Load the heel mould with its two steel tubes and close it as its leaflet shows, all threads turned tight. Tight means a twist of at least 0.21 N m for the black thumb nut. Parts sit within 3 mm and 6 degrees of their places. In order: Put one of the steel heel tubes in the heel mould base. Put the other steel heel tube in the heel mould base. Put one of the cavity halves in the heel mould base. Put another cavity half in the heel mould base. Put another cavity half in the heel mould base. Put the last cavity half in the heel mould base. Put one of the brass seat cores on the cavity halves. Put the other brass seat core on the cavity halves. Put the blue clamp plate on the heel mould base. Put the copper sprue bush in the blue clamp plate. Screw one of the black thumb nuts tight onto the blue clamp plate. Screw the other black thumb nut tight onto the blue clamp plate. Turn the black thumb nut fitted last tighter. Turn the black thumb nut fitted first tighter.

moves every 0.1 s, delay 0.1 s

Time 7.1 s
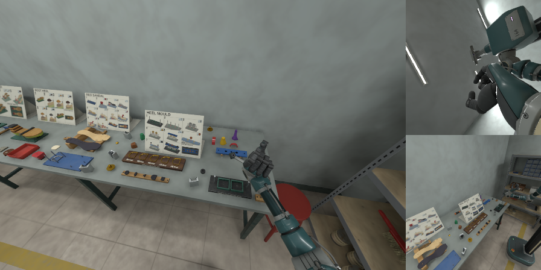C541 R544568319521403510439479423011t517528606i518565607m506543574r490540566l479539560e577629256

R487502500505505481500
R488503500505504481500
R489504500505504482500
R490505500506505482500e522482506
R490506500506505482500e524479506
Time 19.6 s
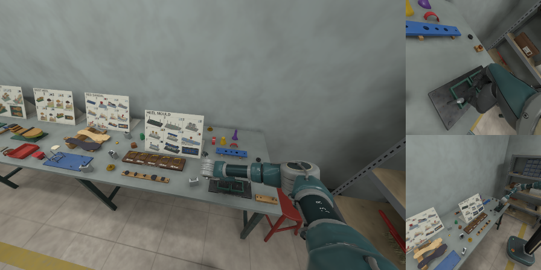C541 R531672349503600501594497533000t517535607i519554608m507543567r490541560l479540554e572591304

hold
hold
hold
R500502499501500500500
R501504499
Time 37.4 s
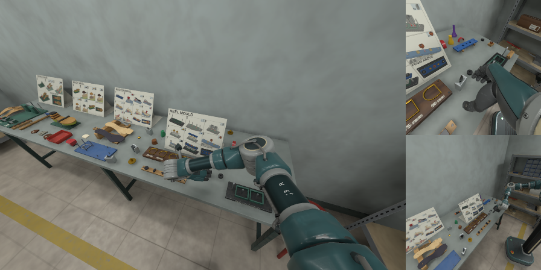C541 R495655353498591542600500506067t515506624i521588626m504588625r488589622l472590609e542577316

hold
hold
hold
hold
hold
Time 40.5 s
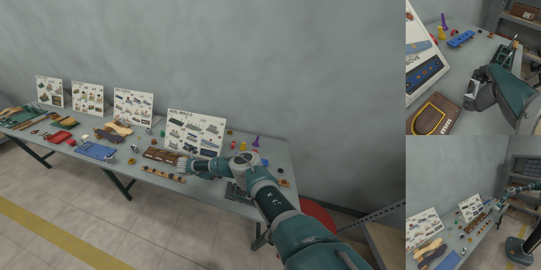C541 R506676368505591542599500488062t515508624i521586625m504586625r488586622l473586609e535589311

R500499499t500504500i500495500m500495500r500495500l500494500
Rt500504500i500495500m500495500r500495500l500494500
Rt500504500i500495500m500495500r500495500l500494500
Rt500504500i500495500m500495500r500495500l500494500
Rt500499500i500499500m500499500r500494500l500498500
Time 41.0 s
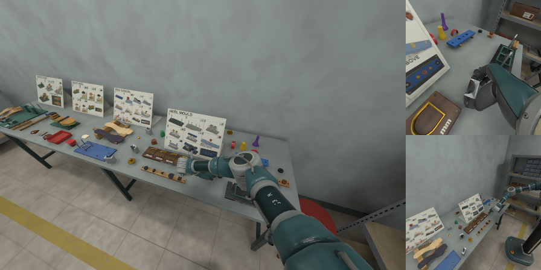C541 R506676368505591542599500488050t515514624i521579626m504579626r488578622l473576609e535589311

Rt500508499i500497499m500498499r500496500
Rt501517498i500493499m500496499l500502500
Rt501523496i500489498m500494498
Rt501521496
R500499499t501522495i500487498m500491498r500498500l500498500
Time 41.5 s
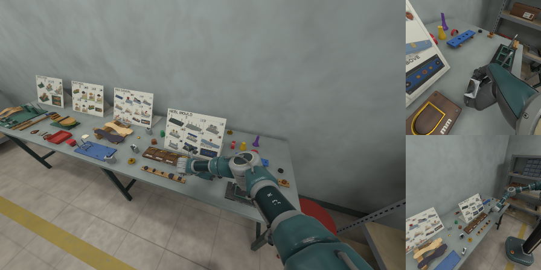C541 R506676368505591542599500488046t515516624i521578625m504578625r488573622l472575609e535589311

hold
Rt502521496r500498500
R500497499
R500490499500498500500
R502481499500496500500
R510471500500491500500
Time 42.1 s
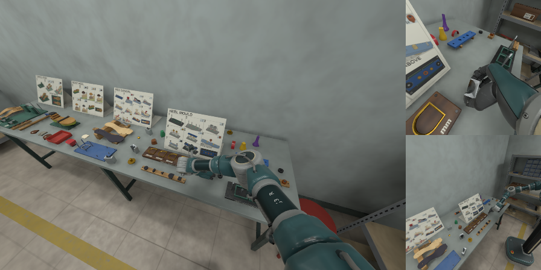C541 R507675368504591542599500489046t515517624i521577625m504578625r488571622l472573609e536588312

R520466501500486500500
R532468502500483500500
R540474503500482500500
R544479504500482500500
R545484504500482500500
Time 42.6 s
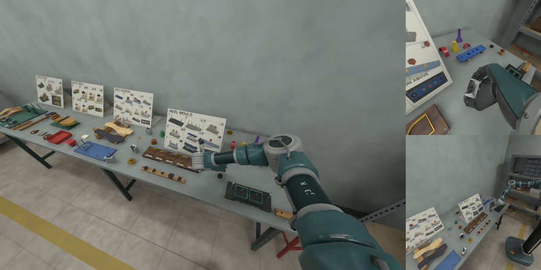C541 R521659369492591542598501517046t515517624i521577625m504578625r488571622l472573609e559574314

R547487503500482500500
R548489501500482500500
R547489495500482500500
R546489488500482500500
R542489480500482500500
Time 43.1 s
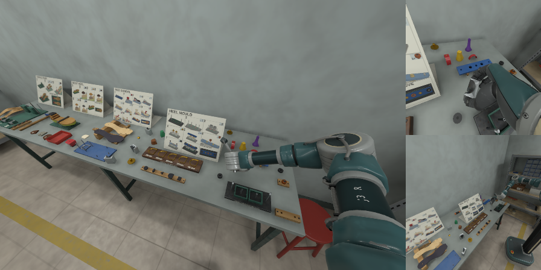C541 R546653369478591536587502549046t515517624i521577625m504578625r488571622l472573609e587563304

R538489472500482500500e550497451
R531490465501482500500e549503443
R528490460501482500500e543506438
R524492458500482500500e536504437
R522494458500483500500e528501439
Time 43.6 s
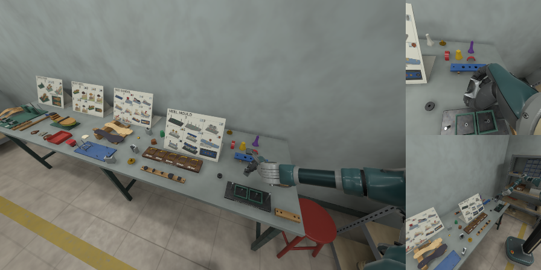C541 R563648353467590527566502575046t515517624i521577625m504578625r488571622l472573609e612561277

R518500461500484500500e520500447
R516504466500485500500e513500454
R512506473500487500500e508501464
R508507483500492500500
R504507491500495500500
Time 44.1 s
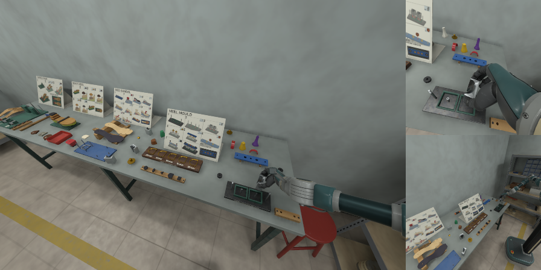C541 R571649335461590517544502590046t515517624i521577625m504578625r488571622l472573609e623561252

R502507495500497500500
R501507495500497501500
R502507494500497500500
R502507493501497500500
R501507493501496500500
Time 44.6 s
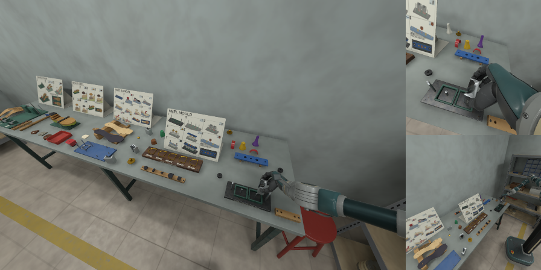C541 R573653333460590514538503592046t515517624i521577625m504578625r488571622l472573609e623561249

R501508494500496500500
R501511497500497500500
R500514498
R500509498501499500500
R499502498
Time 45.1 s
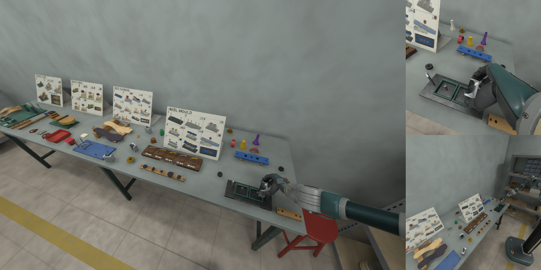C541 R574655331459590511533503594046t515517624i521577625m504578625r488571622l472573609e623560248

hold
hold
R496501501502499499500
R494503501
R497503499502499499500
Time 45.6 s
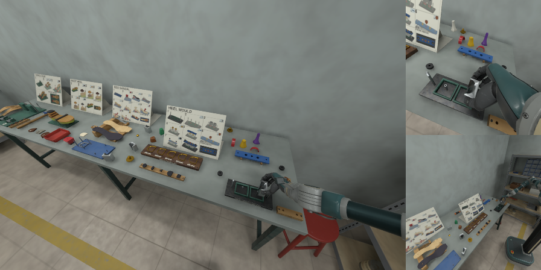C541 R573653331459590512531502595046t515517624i521577625m504578625r488571622l472573609e624560247

R502504498502500499500
R503510497
R502514498
R500516498
R499512499
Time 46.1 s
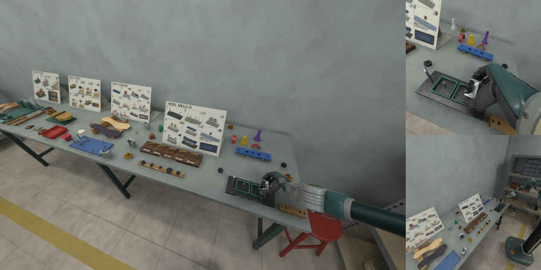C541 R574651331460591513531500595046t515517624i521577625m504578625r488571622l472573609e624559245

R499510499
R499509498
R500508498
R500508498
R500504498
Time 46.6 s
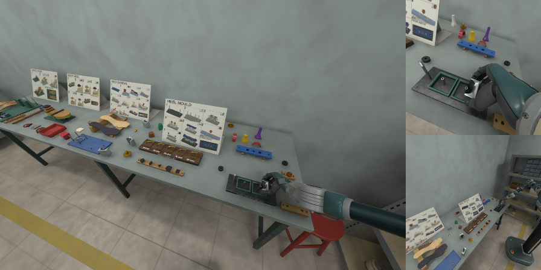C541 R574652331460591513531501595046t516517624i521577625m504578625r488571622l472573609e624561246

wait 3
Rt500514498i499491499m500494499
Rt500503500i500498500m500499500
Rt500499500i500501500m500501500r500501500l500501500
Rt500499500i500501500m500501500r500502500l500502500
R499500499t500498500i500502500m500502500r500503500l500503500
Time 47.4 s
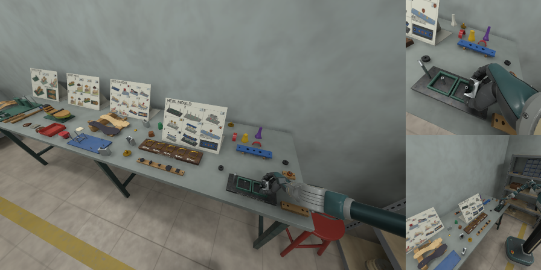C541 R574652331459591513531501595048t517515625i522579625m504579626r488571622l472573609e624560246

Rt500498500i500502500m500502500r500503500l500503500
Rt499493500i500506500m500506500r500509500l500509500
Rt499491500i500508500m500508500r500513500l500514500
Rt499493500r500513500
hold
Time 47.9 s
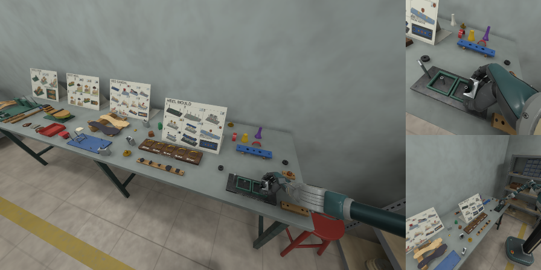C541 R574652331460591513531501595061t516509625i521585625m504585626r488580622l472584609e624561246

Rl500502500
hold
hold
hold
hold
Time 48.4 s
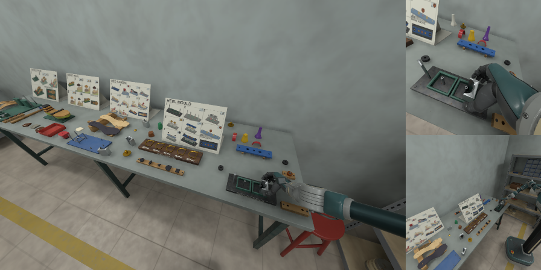C541 R574652331460591513531501595068t515505625i521588625m504588626r488588622l472590609e624561246

hold
R499496498
R499488498
R499480499501502500500e501485497
R497472502501507500500e500478501
R494467504500512500500e500479504
R491466508500515500500e500490503
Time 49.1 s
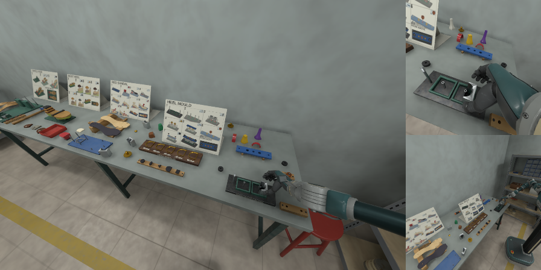C541 R574648331460590515535500594068t515505625i521588625m504588626r488588622l472590609e624559244

R489466510500517500500e500506500
R489465511500518500500e500525498
R489464512500518500500e499544498
R487455514500521500500e493563504
R485438517500526500500
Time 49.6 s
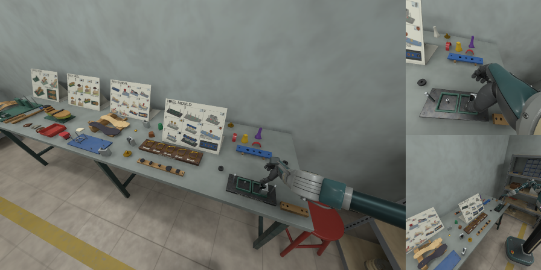C541 R571634336465591524555500583068t515505625i521588625m504588626r488588622l472590609e624561246

R488435516500531501500
R491445512499531502500
R490457511499524501500
R488469512500515500500e476519543
R491478509501510500500e486502531
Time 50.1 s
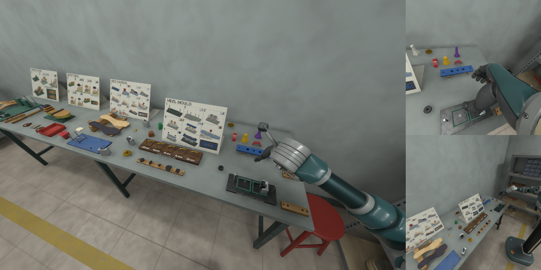C541 R564610344475590535582500558068t515505625i521588625m504588626r488588622l472590609e613590261

R494485505501507500500e492497520
R496492502
hold
hold
hold
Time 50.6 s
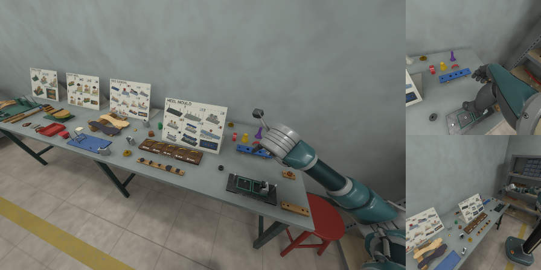C541 R561602347480590538589500546068t515505625i521588625m504588626r488588622l472590609e608590271

hold
hold
R498498500
hold
R499499499
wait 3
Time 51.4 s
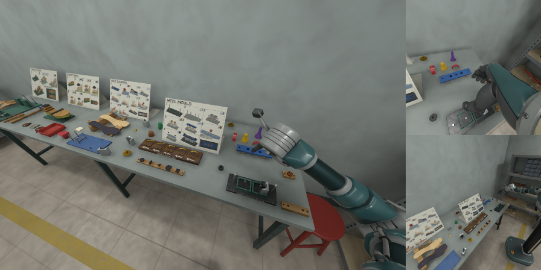C541 R561602348480590538589500546068t515505625i521588625m504588626r488588622l472590609e608590271

B503503500
B507508501
B512515502
B516520503
B521525503
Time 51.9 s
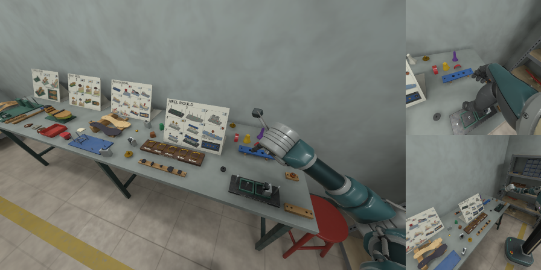C541 R561602348480590538589500546068t515505625i521588625m504588626r488588622l472590609e608591271

B525529503
B528534503
B531538504
B534542505
B538546505
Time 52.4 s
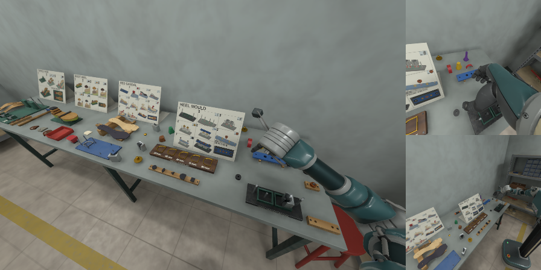C541 R561602348480590538589500546068t515505625i521588625m504588626r488588622l472590609e607591271

B540549505
B543552506
B544554507
B546555506
B546556506
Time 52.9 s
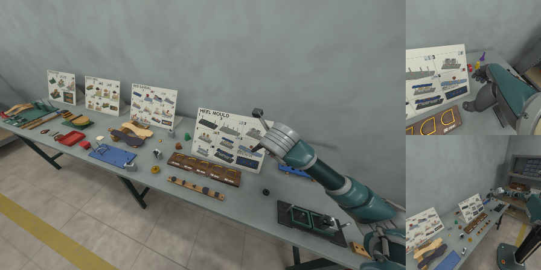C541 R561602348480590538589500546068t515505625i521588625m504588626r488588622l472590609e611591269

B547557506
B547558507
B547557506
B546556506
B545555506
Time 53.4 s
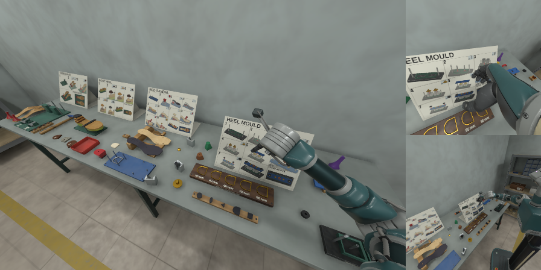C541 R561602348480590538589500546068t515505625i521588625m504588626r488588622l472590609e612590268

B544553506
B542551506
B539548505
B536544505
B533540504
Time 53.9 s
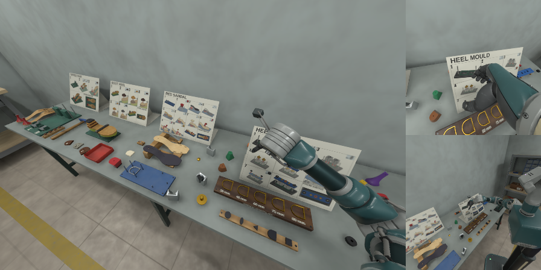C541 R561602348480590538589500546068t515505625i521588625m504588626r488588622l472590609e609590270

B530536504
B527532504
B523528503
B519523503
B514517502
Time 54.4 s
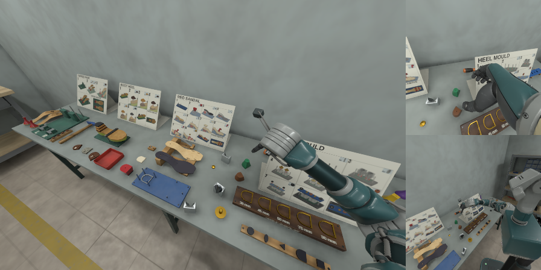C541 R562602347481590538589500546068t515505625i521588625m504588626r488588622l472590609e610590269

B510512501
B506507500
hold
hold
hold
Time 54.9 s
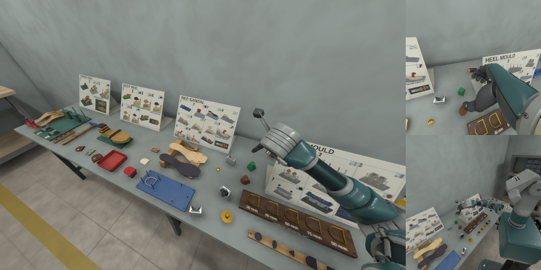C541 R562602347480590538589500546068t515505625i521588625m504588626r488588622l472590609e609590270

R496504501500503500500
R492509504500507500500e492504511
R489514508500511500500e488504517
R487518510500515500500e484504521
R485521511500517500500e484497525
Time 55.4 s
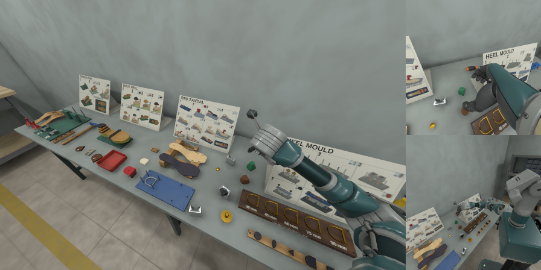C541 R559606350485590540594500535068t515505625i521588625m504588626r488588622l472590609e605592275

R484522511500517500500e489478530
R484523511500517501500e491465533
R486522511500518501500e486465533
R486523511499518500500e480473531
R486523511499518500500e475482529
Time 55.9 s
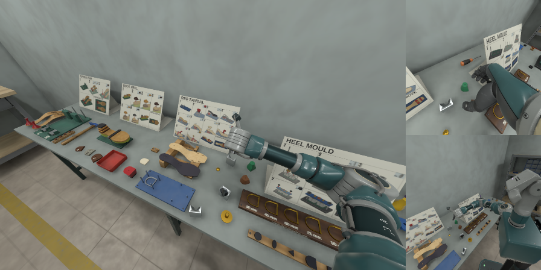C541 R552619357499590543600500503068t515505625i521588625m504588626r488588622l472590609e597581291

R486523512500518500500e472489526
R485522512500518500500e469496523
R485522512500518501500e467501521
R485523511500518501500e467504518
R485523511500518500500e465503517
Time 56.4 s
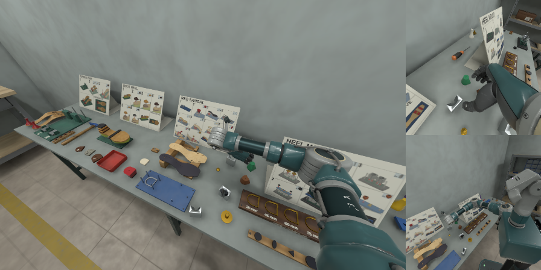C541 R546631364513590541595500470068t515505625i521588625m504588626r488588622l472590609e582576305

R485522512500517500500e463500517
R486521512500516501500e463499514
R488519510500515501500e465501511
R491514507500512500500e471501508
R493510505500508500500e479502505
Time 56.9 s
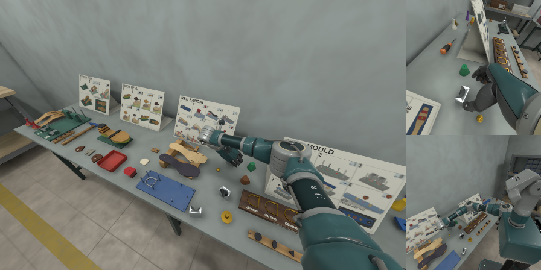C541 R540643370525591535582500442068t515505625i521588625m504588626r488588622l472590609e563577313

Re489500502
hold
hold
hold
R501506501e496499501
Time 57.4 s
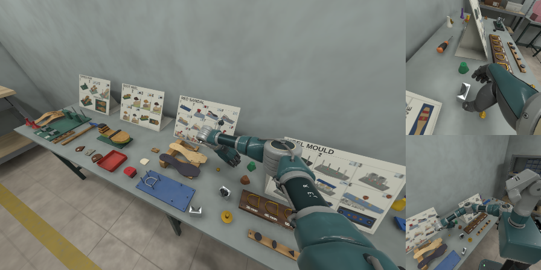C541 R539645371526591533579500438068t515505625i521588625m504588626r488588622l472590609e557577314

R503513504e493499502
R505517506e491503501
R506518507
R506517506
R504513504
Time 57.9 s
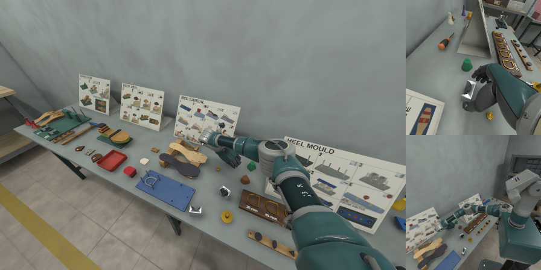C541 R541651373526591533579500438068t515505625i521588625m504588626r488588622l472590609e554578314

R501506501
R500501499
R500499499
hold
Rt500502500i500497500m500497500r500497500l500498500
R499500499t500505500i500495500m500495500r500495500l500496500
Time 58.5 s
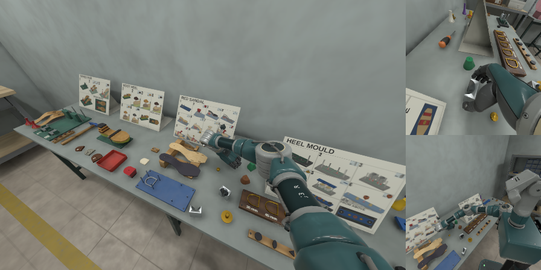C541 R542655375526591534579500438068t515505625i521588625m504588626r488588622l472590609e553580314

Rl500497500
Rt500504500i500495500m500495500r500495500l500500499
Rt500504500i500495500m500495500r500495500l499503498
Rt500504500i500495500m500494500r500495500l499503498
Rt500504500i500495500m500494500r500495500l499508498
